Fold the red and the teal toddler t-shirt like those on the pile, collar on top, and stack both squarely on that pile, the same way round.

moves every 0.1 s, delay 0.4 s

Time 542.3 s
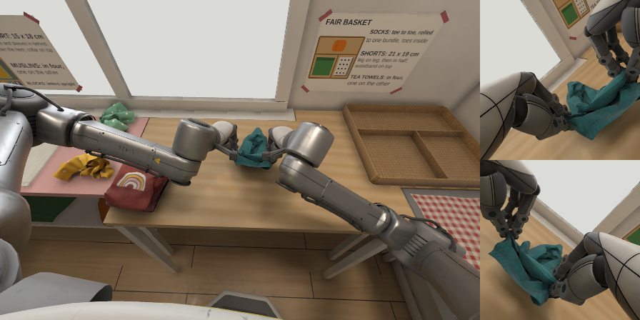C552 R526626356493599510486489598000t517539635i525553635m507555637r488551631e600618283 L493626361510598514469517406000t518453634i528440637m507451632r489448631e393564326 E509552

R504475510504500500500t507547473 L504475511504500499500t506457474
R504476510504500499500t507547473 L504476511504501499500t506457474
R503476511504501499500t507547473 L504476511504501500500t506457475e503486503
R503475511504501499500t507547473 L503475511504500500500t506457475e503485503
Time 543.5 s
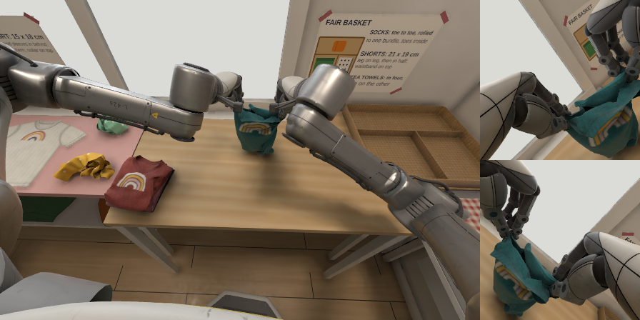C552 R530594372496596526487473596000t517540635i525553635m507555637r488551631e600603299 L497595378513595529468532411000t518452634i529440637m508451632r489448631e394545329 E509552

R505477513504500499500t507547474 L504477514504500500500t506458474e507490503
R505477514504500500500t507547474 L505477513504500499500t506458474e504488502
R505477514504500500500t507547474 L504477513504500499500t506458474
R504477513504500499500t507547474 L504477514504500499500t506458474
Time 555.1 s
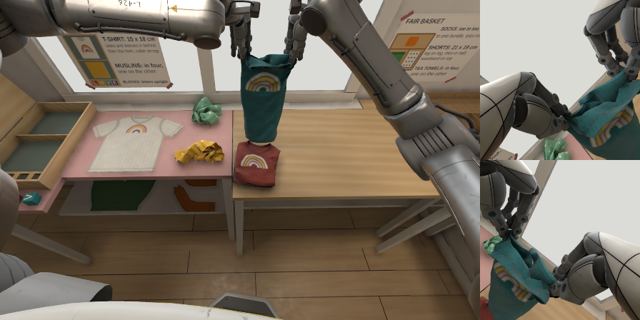C552 R535568394493599509483490598000t517540635i525553635m507555637r488551631e595574316 L502569398509599513472515405000t518452634i529440637m507451632r489448631e406522332 E509552

Rt507547474 Lt506458474
Rt507547474 Lt506458474
Rt507547474 Lt506458474
Rt507547474 Lt506458474
Rt507547474 Lt506458474
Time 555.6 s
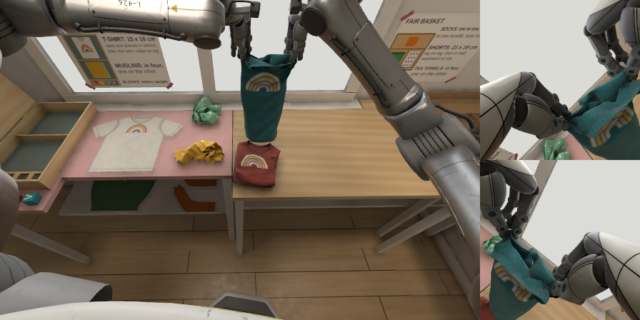C552 R535568394493599509483490598000t517540635i525553635m507555637r488551631e595574316 L502569398509599513472515405000t518452634i529440637m507451632r489448631e406522333 E509552

Rt507547474 Lt506458474
Rt507547474 Lt506458474
Rt507547474 Lt506458474
Rt507547474 Lt506458474
Rt507547474 Lt506458474
Rt507547474 Lt506458474
Rt507547474 Lt506458474
Rt507547474 Lt506458474
Rt507547474 Lt506458474
Rt507547474 Lt506458474
Rt507547474 Lt506458474
Rt507547474 Lt506458474
Rt507547474 Lt506458474
Rt507547474 Lt506458474
Rt507547474 Lt506458474
Rt507547474 Lt506458474
Rt507547474 Lt506458474
Rt507547474 Lt506458474
Rt507547474 Lt506458474
Rt507547474 Lt506458474
Rt507547474 Lt506458474
Rt507547474 Lt506458474
Rt507547474 Lt506458474
Rt507547474 Lt506458474
Rt507547474 Lt506458474
Rt507547474 Lt506458474
Rt507547474 Lt506458474
Rt507547474 Lt506458474
Rt507547474 Lt506458474
Rt507547474 Lt506458474
Rt507547474 Lt506458474
Rt507547474 Lt506458474
Rt507547474 Lt506458474
Rt507547474 Lt506458474
Rt507547474 Lt506458474
Rt507547474 Lt506458474
Rt507547474 Lt506458474
Rt507547474 Lt506458474
Rt507547474 Lt506458474
Rt507547474 Lt506458474
Rt507547474 Lt506458474
Rt507547474 Lt506458474
Rt507547474 Lt506458474
Rt507547474 Lt506458474
Rt507547474 Lt506458474
Rt507547474 Lt506458474
Rt507547474 Lt506458474
Rt507547474 Lt506458474
Rt507547474 Lt506458474
Rt507547474 Lt506458474
Rt507547474 Lt506458474
Rt507547474 Lt506458474
Rt507547474 Lt506458474
Rt507547474 Lt506458474
Rt507547474 Lt506458474
Rt507547474 Lt506458474
Rt507547474 Lt506458474
Rt507547474 Lt506458474
Rt507547474 Lt506458474
Rt507547474 Lt506458474
Rt507547474 Lt506458474
Rt507547474 Lt506458474
Rt507547474 Lt506458474
Rt507547474 Lt506458474
Rt507547474 Lt506458474
Rt507547474 Lt506458474
Rt507547474 Lt506458474
Rt507547474 Lt506458474
Rt507547474 Lt506458474
Rt507547474 Lt506458474
Rt507547474 Lt506458474
Rt507547474 Lt506458474
Rt507547474 Lt506458474
Rt507547474 Lt506458474
Rt507547474 Lt506458474
Rt507547474 Lt506458474
Rt507547474 Lt506458474
Rt507547474 Lt506458474
Rt507547474 Lt506458474
Rt507547474 Lt506458474
Rt507547474 Lt506458474
Rt507547474 Lt506458474
Rt507547474 Lt506458474
Rt507547474 Lt506458474
Rt507547474 Lt506458474
R499500499t507547474 L500500499t506458474
R499501500t507547474 L499501500t506458474
R498503501t507547474 L498503501501500500500t506458474
R498505502501500500500t507547474 L497505502t506458474
R498505502t507547474 L497506502t506458474
R498505501501500500500t507547474 L498506501501500500500t506458474
R499506500501500500500t507547474 L499506500t506458474
R500507499501500500500t507547474 L500506499501500500500t506458474
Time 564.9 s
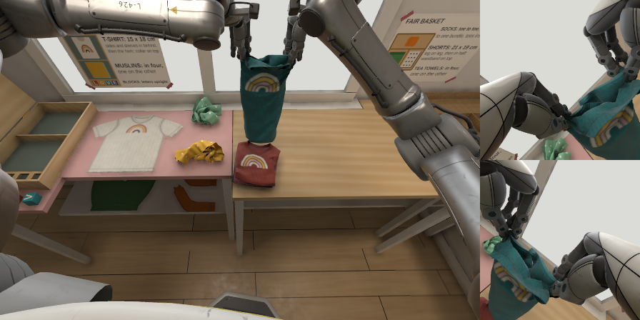C552 R534569395493599509483490598000t517540635i525553635m507555637r488551631e594574316 L501569399509599514472516405000t518452634i529440637m507451632r489448631e406523333 E509552

R500507498501500500500t507547474 L500507498t506458474
R501507498501500500500t507547474 L500507498501500500500t506458474
R501507498501500500500t507547474 L500507498t506458474
R500507497501500500500t507547474 L501507498501500500500t506458474
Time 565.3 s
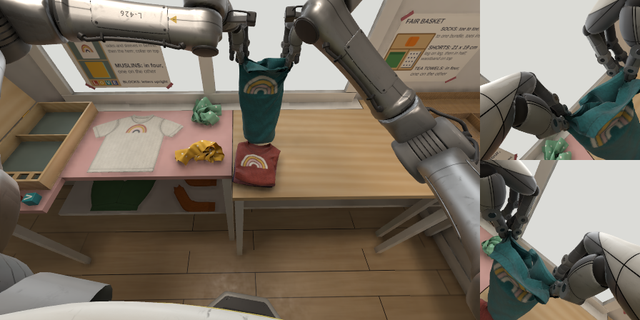C552 R533572396493599510483489598000t517540635i525553635m507555637r488551631e594576316 L500573400510598515472517406000t518452634i529440637m507451632r489448631e405525333 E509552

R500506497501500500500t507547474 L501506497t506458474
R500505496t507547474 L500505495501500500500t506458474
R500504494501500500500t507547474 L499505493t506458474
R500504491t507547474 L499504492501500499500t506458474
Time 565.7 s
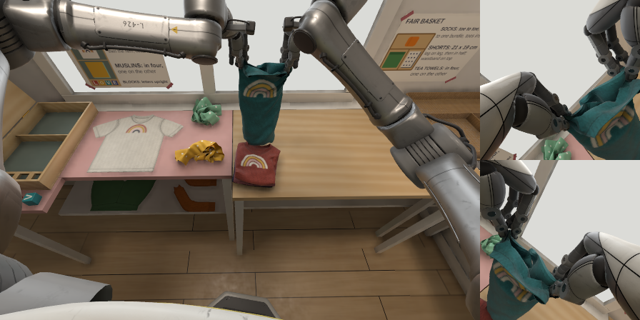C552 R533576396493599512483487598000t517540635i525553635m507555637r488551631e594579315 L500576400509598516472518406000t518452634i529440637m507451632r489448631e405528333 E509552

R499505490501500500500t507547474 L499504491t506458474
R499505490t507547474 L499504490501500500500t506458474
R499505490t507547474 L499505490t506458474
R500506490t507547474 L500506490t506458474
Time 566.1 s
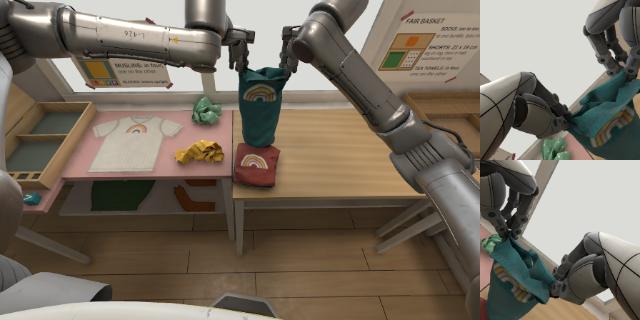C552 R533578395493599513483486598000t517540635i525553635m507555637r488551631e595582313 L500579399509598517472519406000t518452634i529440637m507451632r489448631e404530333 E509552

R499506490501500500500t507547474 L500506490t506458474
R499506490t507547474 L500506489501500500500t506458474e499503500
R500507489t507547474 L500507489t506458474
R500508488t507547474 L499508489t506458474
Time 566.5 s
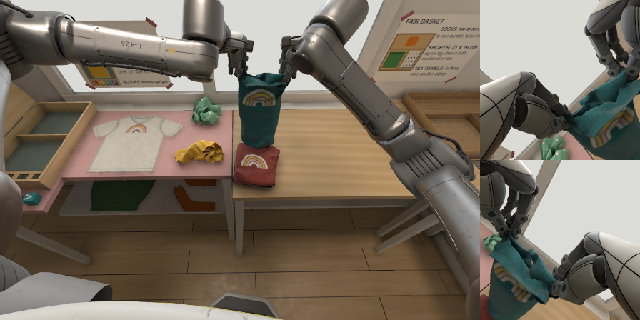C552 R533581391493599514483485597000t517540635i525553635m507555637r488551631e596585311 L500581395510598518472521406000t518452634i529440637m507451632r489448631e402532332 E509552

R499508489t507547474 L499509488t506458474
R499508489501500499500t507547474 L499508489501500500500t506458474
R499508489t507547474 L500508489t506458474
R499508489t507547474 L500508488t506458474
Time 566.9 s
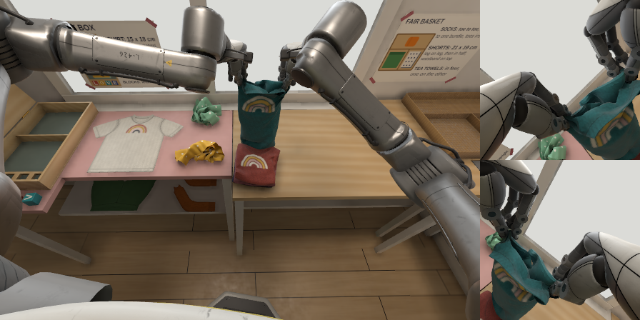C552 R532585387493599515484484597000t517540635i525553635m507555637r488551631e597589309 L499585391510598520472522406000t518452634i529440637m507451632r489448631e401534332 E509552

R499508488t507547474 L499509488t506458474
R499509488t507547474 L499509489501501500500t506458474
R499510488501500500500t507547474 L499509489t506458474
R500510489t507547474 L499509488t506458474
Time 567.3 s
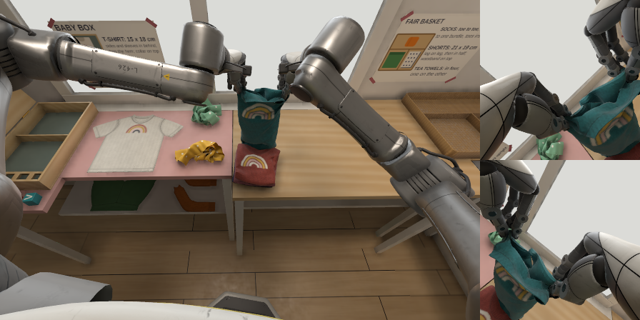C552 R532588383494599516483483597000t517540635i525553635m507555637r488551631e598593306 L499589387510597520472522407000t518452634i529440637m507451632r489448631e400537332 E509552

R499509489t507547474 L499509489t506458474
R499508490t507547474 L500509490t506458474e500505501
R499506492t507547474e504503496 L500506492501500500500t506458474e501503501
R500504493t507547474 L500504493t506458474
